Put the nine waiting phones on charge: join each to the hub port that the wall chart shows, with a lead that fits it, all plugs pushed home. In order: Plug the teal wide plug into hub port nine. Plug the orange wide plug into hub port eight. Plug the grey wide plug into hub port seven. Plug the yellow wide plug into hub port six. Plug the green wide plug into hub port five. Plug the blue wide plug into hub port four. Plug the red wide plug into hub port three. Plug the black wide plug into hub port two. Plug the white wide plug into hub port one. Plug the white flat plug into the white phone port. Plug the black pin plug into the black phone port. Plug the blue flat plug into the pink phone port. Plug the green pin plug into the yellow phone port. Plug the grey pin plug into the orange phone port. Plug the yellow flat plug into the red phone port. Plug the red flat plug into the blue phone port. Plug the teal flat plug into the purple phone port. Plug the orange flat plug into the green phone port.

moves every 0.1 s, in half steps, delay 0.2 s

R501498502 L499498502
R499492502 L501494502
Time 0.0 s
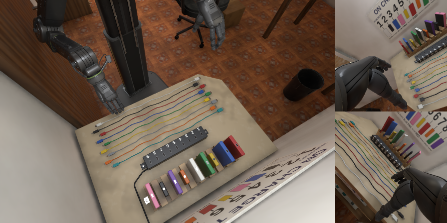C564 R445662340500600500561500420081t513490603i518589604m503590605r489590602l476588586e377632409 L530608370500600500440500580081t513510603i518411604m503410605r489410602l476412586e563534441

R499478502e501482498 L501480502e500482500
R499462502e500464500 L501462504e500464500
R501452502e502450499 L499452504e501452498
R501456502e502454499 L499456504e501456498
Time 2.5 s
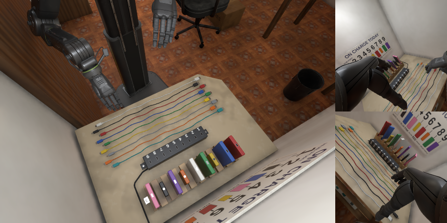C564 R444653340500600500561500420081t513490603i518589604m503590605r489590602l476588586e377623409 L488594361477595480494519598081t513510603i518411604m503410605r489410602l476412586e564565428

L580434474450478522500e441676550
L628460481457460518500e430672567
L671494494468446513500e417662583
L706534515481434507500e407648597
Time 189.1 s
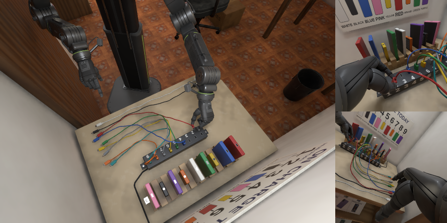C564 R431653352520596478523474406060t513489603i513588604m505536563r491533556l482533550e365635435 L524666312455585474453502588004t509472604i513449606m506462553r491464547l481465543e516626417

L494522471483498528500
L494514485490498515500
Lt505486496i502514496
hold
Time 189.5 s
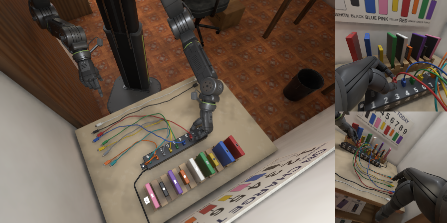C564 R431653352520596478523474406060t513489603i513588604m505536563r491533556l482533550e365635435 L522668303438570465452502588004t509471604i513449606m506462553r491464547l481465543e513625408

Lt504490497i501510497
Lt503493498i501507498m500500501
L499500502501498502500t502491497i501509497r500501501l501501501
L499504504502490506500t502489497i502510497
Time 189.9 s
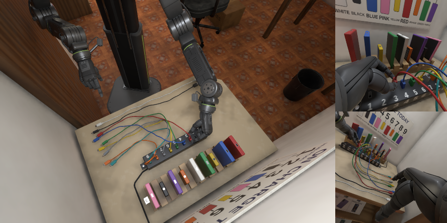C564 R431653352520596478523474406060t513489603i513588604m505536563r491533556l482533550e365635435 L522669302436567463452502587004t511472604i513448606m506462553r491464547l481465543e512625407

L500508506503484512500
L498510509503484510500
L500508506502488506500r500499499
L497508505502484501500
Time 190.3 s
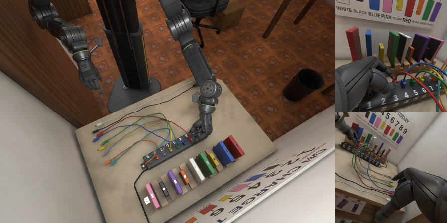C564 R431653352520596478523474406060t513489603i513588604m505536563r491533556l482533550e365635435 L522670302436566461448500585004t511472604i514448606m506462554r491465548l482466544e511625407

L497504505501480502500
L497504503500492500500
L498502501500512500500t502488496i501512496m500500499l500499499
L499504498500528500500t502486495i501514495
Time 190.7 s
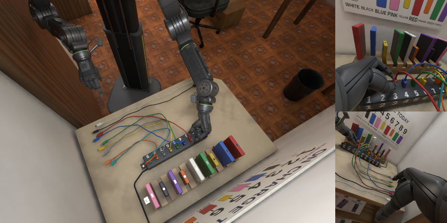C564 R431653352520596478523474406060t513489603i513588604m505536563r491533556l482533550e365635435 L522671303438565456440497580004t511471604i514448606m506462554r492464548l482466544e509627409

L501502498500530500500t502484494i501516495
L500502500500512500500t502482494i502517494
L497502503500492500500t502481493i503519493
L495502505500486500500t502481492i504521492
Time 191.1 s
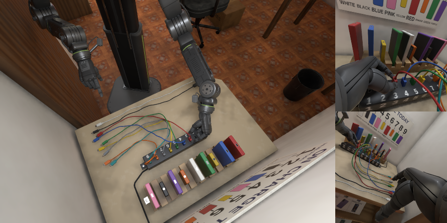C564 R431653352520595478523474406060t513489603i513588604m505536563r491533556l482533550e365635435 L522672303434564462448497585004t511471604i513448606m506462553r492464547l482465543e511625406

Lt502482493
Lr500500499
hold
hold
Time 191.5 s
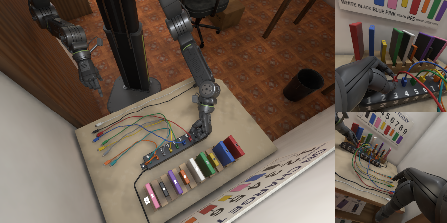C564 R431653352520595478523474406060t513489603i513588604m505536563r491533556l482533550e365635435 L522672303435564459445497583003t511470604i518448607m506462553r492464547l482465543e511626407

hold
Lt503481493
hold
hold
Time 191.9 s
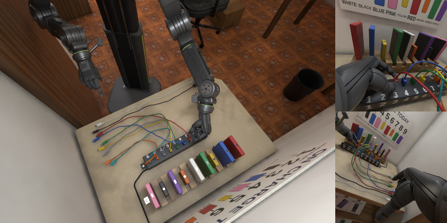C564 R431653352520596478523474406060t513489603i513588604m505536563r491533556l482533550e365635435 L522672303435564459445497583003t511470604i519449607m506462553r492464547l482465543e511626407

Lt504481493
hold
hold
L497500503499488498500t505477490i498524489
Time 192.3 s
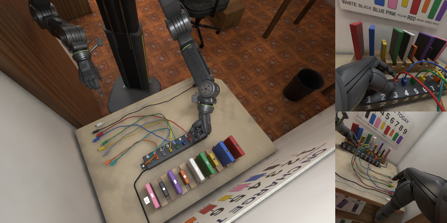C564 R431653352520595478523474406060t513489603i513588604m505536563r491533556l482533550e365635435 L522672303435564459445497583003t511471604i519449607m506462553r492464547l482465543e511626407

L497500505499478498500t507467482i501533481
L495502505499470498500t507466481i502534480
L493502506500470500500t508466480
L493506506500478500500
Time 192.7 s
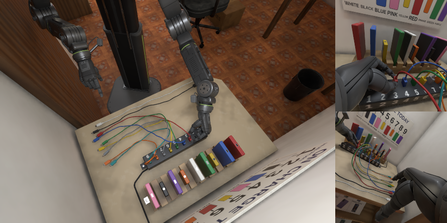C564 R431653352520596478523474406060t513489603i513588604m505536563r491533556l482533550e365635435 L522672303438565456440497580003t512470604i515449606m506462553r492464547l482465543e510626409

L493510504
L493514504498496499500
L495518505495498497500t507467481i507535480
L497520505498500499500
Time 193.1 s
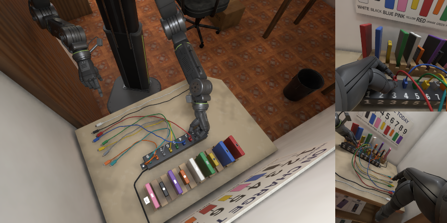C564 R431653352520595478523474406060t513489603i513588604m505536563r491533556l482533550e365635435 L522672303445564447430498571002t513469604i514448606m506462553r492464547l482465543e506629412

L499520504504500501500t504469482
L500516500509500504500t501475486i506531481
L499504498509500504500t498480488i506527482
Lt493509505i499497502m499501509r500502509l500502507
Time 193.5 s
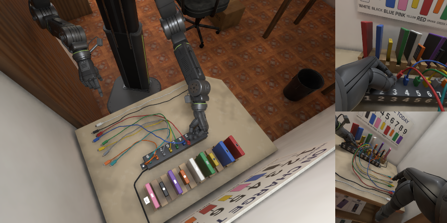C564 R431653352520595478523474406060t513489603i513588604m505536563r491533556l482533550e365635435 L522675304445564446430499571000t519459600i514457604m506462553r492464547l482465543e505629412

L495496504498500499500t493505504i500500502
Lt494503503
L499498502t498494498i502509497r500500502
Lt501479491i504523489m500500499r500500498l501500499
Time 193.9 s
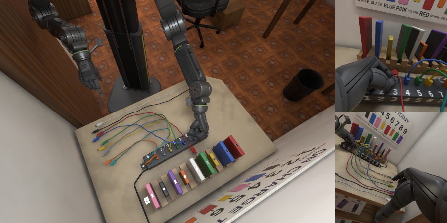C564 R431653352520596478523474406060t513489603i513588604m505536563r491533556l482533550e365635435 L522675303444565449430496571000t515464604i514454606m505464560r492466553l482467548e505629411

Lt503471485i506529483m500500497l501500498
L499498502t501480491i503520490r500500497
Lt501489495i502513494
L501492504t502494496i502508496r500500499
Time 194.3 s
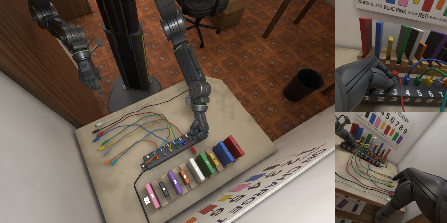C564 R431653352520596478523474406060t513489603i513588604m505536563r491533556l482533550e365635435 L522676303445565448430497571000t513463604i514457605m505463560r492466554l482467549e505629411

L503482503t502507499i500496499m500500502r500500501l500500501
L502466501500510492500t501516500i499486501m500500503r500500502
L500450500499522482500t500517501i499484501m500500503
L497446497497532474500i498488501r500500502l500500502
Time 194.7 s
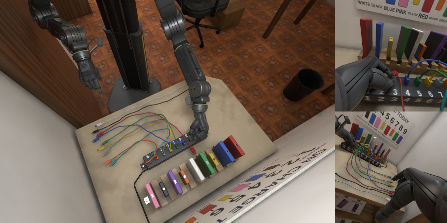C564 R431653352520596478523474406060t513489603i513588604m505536563r491533556l482533550e365635435 L522675303445565448430497571000t512464603i515456605m505463559r492466553l482467548e505629412

L496448495496536470500t500505500
L495456491496536470500t500501500i499499500
L495460489495536468500
L493466490495536468500
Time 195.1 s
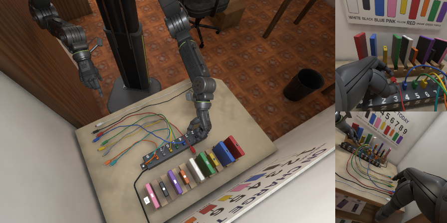C564 R431653352520596478523474406060t513489603i513588604m505536563r491533556l482533550e365635435 L522667303446571455441506581016t512480604i513440606m505463562r492466555l482467550e511627412

L493468491495538468500
L493472491498538469500t500499501
L495472491498536469500
L495476491498536469500
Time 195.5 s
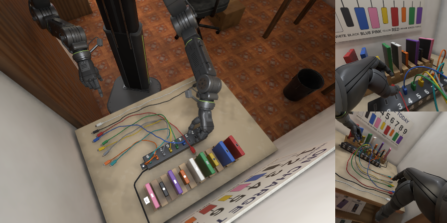C564 R431653352520596478523474406060t513489603i513588604m505536563r491533556l482533550e365635435 L522662301452580464462518591016t513480604i513440606m505463562r492466555l482467550e517623410

L495478491495536468500
L493480491495536468500
L494484493495536468500
L495486495495536468500
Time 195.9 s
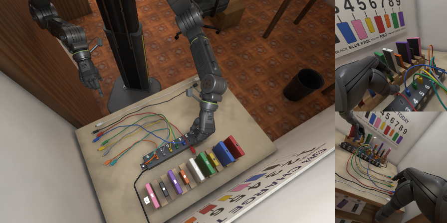C564 R431653352520596478523474406060t513489603i513588604m505536563r491533556l482533550e365635435 L521658299460587472486524596015t513479605i513440606m505463562r492466555l482467550e521619406

L496488495497536468500
L496492495497536468500
L496496495497534468500
L497498497495534468500
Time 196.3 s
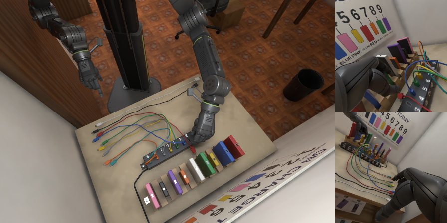C564 R431653352520596478523474406060t513489603i513588604m505536563r491533556l482533550e365635435 L521656298472593477511527596015t513479605i513440606m505463562r492466555l482467550e524615403

L498502499495534468500
L496506499495534468500
L498512499495534466500
L498520499497534466500
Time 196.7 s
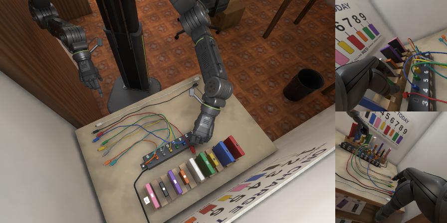C564 R431653352520596478523474406060t513489603i513588604m505536563r491533556l482533550e365635435 L521656297486597479535525590015t513479605i513440606m505463562r492466555l482467550e525612399

L499530496497534466500
L499544496497534468500
L499558496495534468500
L498564499497528474500
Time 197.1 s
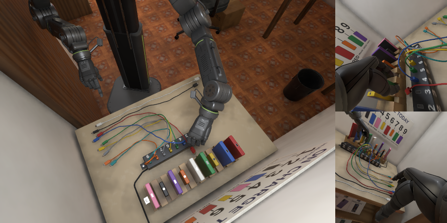C564 R431653352520596478523474406060t513489603i513588604m505536563r491533556l482533550e365635435 L521660296501597478557518580015t513479605i513440606m505463562r492466555l482467550e524611396

L498560499497520480500
L498542501499512488500
hold
hold
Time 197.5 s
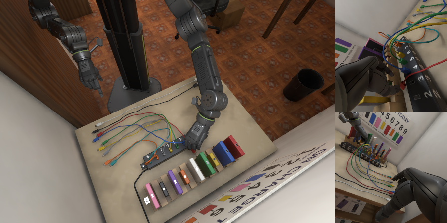C564 R431653352520596478523474406060t513489603i513588604m505536563r491533556l482533550e365635435 L522670295512596474572510569015t513479605i513440606m505463562r492466555l482467550e520611391

L499500502499500498500
Li499501500
hold
L498502501t500499500i500502500
L501516498501500502500
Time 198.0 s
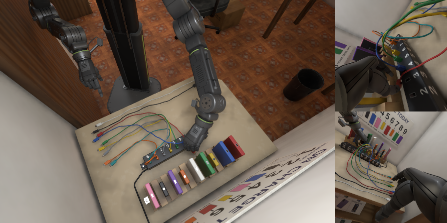C564 R431653352520596478523474406060t513489603i513588604m505536563r491533556l482533550e365635436 L522673295514595474574508567015t513479605i513441606m505463562r492466555l482467550e518611389

L505528495499500504500
L504532493i500501499
L503526495499502502500
L498516499
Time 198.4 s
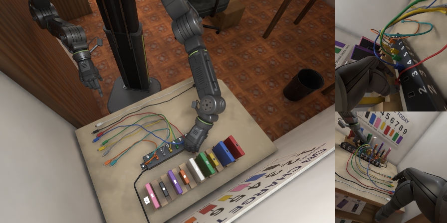C564 R431653352520596478523474406060t513489603i513588604m505536563r491533556l482533550e365635435 L522676294513596474574508567014t513479605i513442606m505463562r492466555l482467550e516611386

hold
L497498503500500500500
Lt500495500i499503500
Lt501494500i500504500
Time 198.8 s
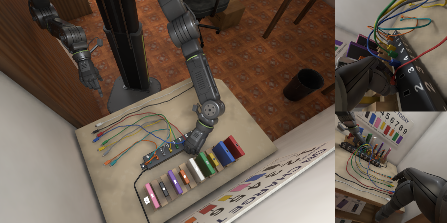C564 R431653352520596478523474406060t513489603i513588604m505536563r491533556l482533550e365635436 L523680293511596473575510566013t512479605i513443605m505463562r492466555l482467550e513608381

Lt500494500i500504500
Lt500494500i500504500
Lt500498499i500502500
Lt501494498i501506498m500500499r500500499l500500499
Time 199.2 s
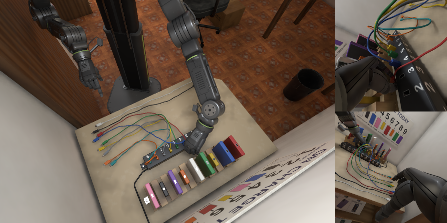C564 R431653352520596478523474406060t513489603i513588604m505536563r491533556l482533550e365635436 L523680293511596473575510566007t513474605i513446605m505463562r492466555l482467550e513608381

Lt502490496i502511496m500500497r500500497l500500498
Lt502488496i502512496
L499494502t501488496m500500497l501500498
L499484504m500500497r500500498l501499498
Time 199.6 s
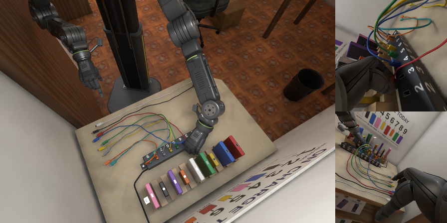C564 R431653352520596478523474406060t513489603i513588604m505536563r491533556l482533550e365635436 L523680293511596473575510566005t513472604i513447605m505463561r492466554l482467549e513608381

L497470505r500500498
L496456507t501493498i500507498m500500497r500500498l500500498
L496450509t501496499i500504499r500500498l500500498
L496452507i501505499r500499498
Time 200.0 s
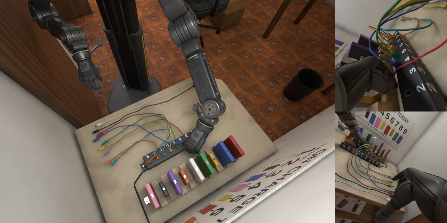C564 R431653352520596478523474406060t513489603i513588604m505536563r491533556l482533550e365635436 L523678293511596473574510566004t512471604i513447605m505463557r492466551l483466547e514609383

L496462507t502494498i501507498
L495476505t502495499i501506499l500499499
Lt501496499
hold
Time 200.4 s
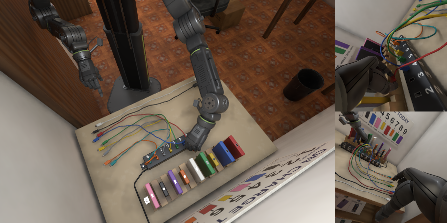C564 R431653352520596478523474406060t513489603i513588604m505536563r491533556l482533550e365635436 L523670294512596473574510566005t512472604i513447605m505463555r492466549l482466545e519610388

Li500505498m500500501l500501501
Lr500500501
hold
hold
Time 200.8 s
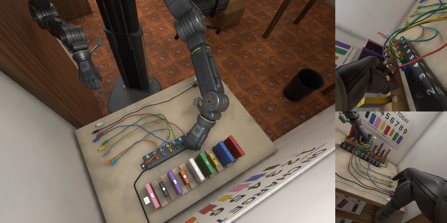C564 R431653352520596478523474406060t513489603i513588604m505536563r491533556l482533550e365635435 L522669294511596473574510566005t513472604i513447605m505463555r492465549l482465544e519610389

hold
L497496503
hold
hold
hold
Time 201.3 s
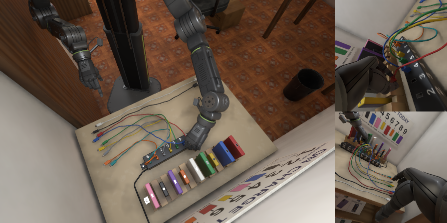C564 R431653352520596478523474406060t513489603i513588604m505536563r491533556l482533550e365635436 L522669294511596473574510566005t513472604i513447605m505463556r492465550l482466545e519610389

L499474502502494508500t500495499i501506499
L499450502506488513500t500494499
L497434505508480523500m500500499r499499499
L497436505512476530500t501493498i501507498l500499499
L495446505514472534500t501492497i501509497
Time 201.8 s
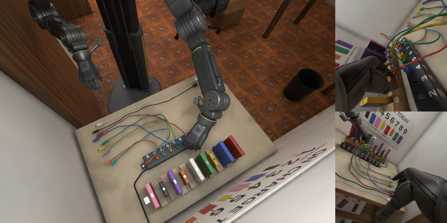C564 R431653352520596478523474406060t513489603i513588604m505536563r491533556l482533550e365635436 L522666294509596475572511568005t513472604i513447605m505463556r492465550l482466545e521610390

L495456505514470536500t501491497i501510497m500499499r500500499l500499499
L496468507512468536500t501494498i501507498
L496478509512468536500t501493498i501507498
L499488511512470536500t501494499
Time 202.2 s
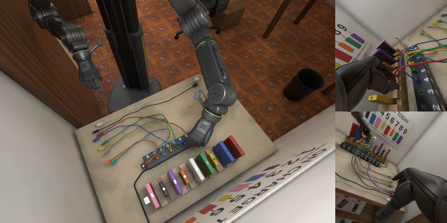C564 R431653352520596478523474406060t513489603i513588604m505536563r491533556l482533550e365635435 L521656295495598482558517579005t512472604i513447605m505463555r491464549l482465544e524608391

L499494511514470536500
L499500513514470536500
L500506515514468534500
L500510515512468534500
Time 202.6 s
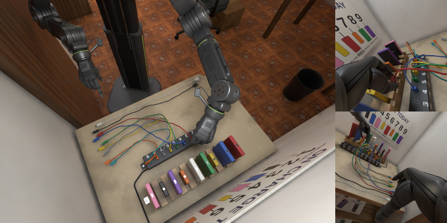C564 R431653352520596478523474406060t513489603i513588604m505536563r491533556l482533550e365635435 L521654296477596488538521590006t512473605i513447605m505462554r491465548l482465544e524609393

L502514516512468534500
L502520516512468534500
L503524518514468534500
L502528516514468534500
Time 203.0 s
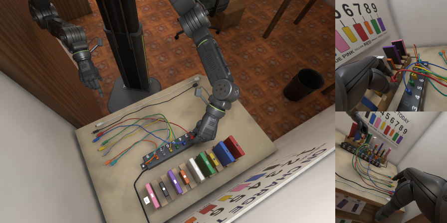C564 R431653352520596478523474406060t513489603i513588604m505536563r491533556l482533550e365635435 L521655298460591489517519597006t512473605i513447605m505462554r491465548l482465544e524611396

L500530516514468534500
L500538516514468534500
L502542516511468532500
L502548514511470530500
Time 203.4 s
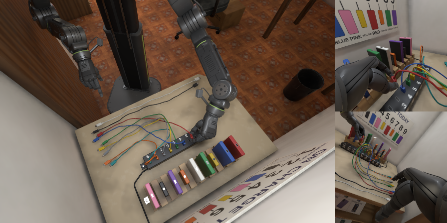C564 R431653352520596478523474406060t513489603i513588604m505536563r491533556l482533550e365635435 L521660300444582487495512599006t512473605i513447605m505462554r491465548l482465544e522614398

L501550510509476525500
L500536506506484515500
Lt501492498
Lt501493498
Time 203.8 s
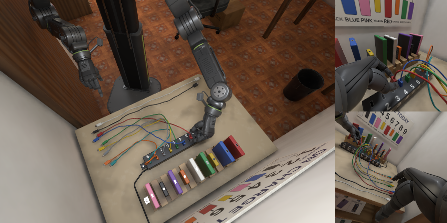C564 R431653352520596478523474406060t513489603i513588604m505536563r491533556l482533550e365635435 L521667302433572482476503597006t512473605i513447605m505462554r491465548l482465544e519617399

hold
L497498503
hold
L499500502501498502500t501492498
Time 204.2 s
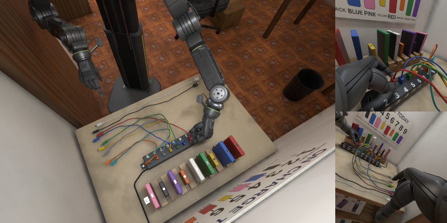C564 R431653352520596478523474406060t513489603i513588604m505536563r491533556l482533550e365635435 L521670302431570480473501596005t512472605i513447605m505462554r491465548l482465544e518618398

L499506502502494506500i501508498
L501510502502492508500
L499510502
L499506502501490502500
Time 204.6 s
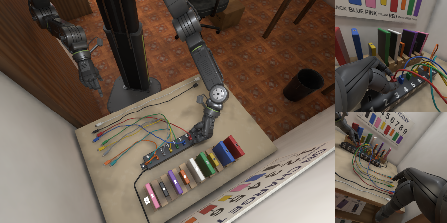C564 R431653352520596478523474406060t513489603i513588604m505536563r491533556l482533550e365635435 L521671302431569480471499596005t512472605i513447605m505462554r491465548l482465544e517618398

L499504502500482500500
L497504505
L499504502500502500500t501490497i501510497m500500499r500499499l500500499
L498502501500520500500t501489496i502512496
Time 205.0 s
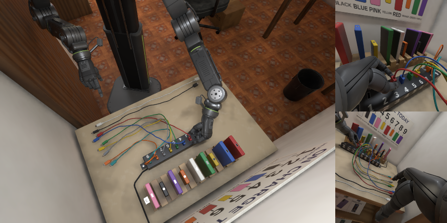C564 R431653352520596478523474406060t513489603i513588604m505536563r491533556l482533550e365635435 L521672302431568475465498594005t513472605i513447605m505462554r491465548l482465544e517619399

L499502498500532500500t501487495i502513495
L500502500500522500500t501486495i503515494m500500499r500500499
L499502502500500500500t501484495i503516494
L497500505500486500500t501483494i503517494
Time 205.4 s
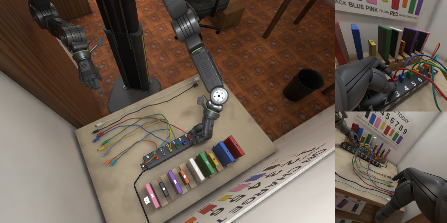C564 R431653352520595478523474406060t513489603i513588604m505536563r491533556l482533550e365635435 L521673302429568482474499597004t514472604i513448605m505462553r491464548l481465543e516617395

Lt500483494
hold
hold
hold
